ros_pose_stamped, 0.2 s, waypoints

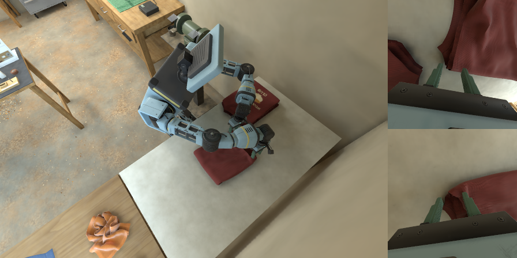R 656 -129 59, 4 -26 -96, -49 -85 21, 47. L 463 -22 55, -10 -18 -98, -49 -85 20, 44. Base. Camera 578 -654 1215, -27 40 -88, 89 45 -7
right_pose: {position: {x: 0.6559, y: -0.1292, z: 0.0590}, orientation: {x: 0.959, y: -0.249, z: 0.051, w: 0.123}}
right_gripper: {position: 0.0475}
left_pose: {position: {x: 0.4625, y: -0.0217, z: 0.0552}, orientation: {x: 0.960, y: -0.259, z: -0.028, w: 0.099}}
left_gripper: {position: 0.0443}
base: {forward: 0.0000, left: 0.0000, turn_left: 0.000}

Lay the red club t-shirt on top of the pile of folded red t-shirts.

right_pose: {position: {x: 0.6534, y: -0.1309, z: 0.0569}, orientation: {x: 0.959, y: -0.248, z: 0.051, w: 0.128}}
right_gripper: {position: 0.0585}
left_pose: {position: {x: 0.4628, y: -0.0209, z: 0.0477}, orientation: {x: 0.959, y: -0.258, z: -0.032, w: 0.111}}
left_gripper: {position: 0.0413}
